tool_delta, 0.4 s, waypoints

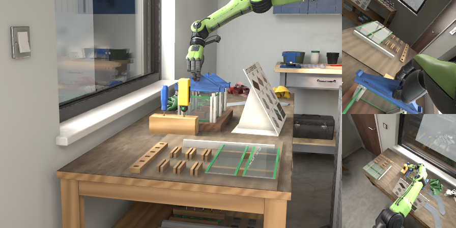R 111 230 1963, 0 100 -3, -28 -3 -96, 10, tips 15 34 124, 24 58 125, 7 59 126, -10 38 62. Base. Camera 451, 0 19 98, 100 0 0

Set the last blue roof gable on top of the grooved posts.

R501499502500500500490t501510497i499495498m500495498r500500500 B500500500
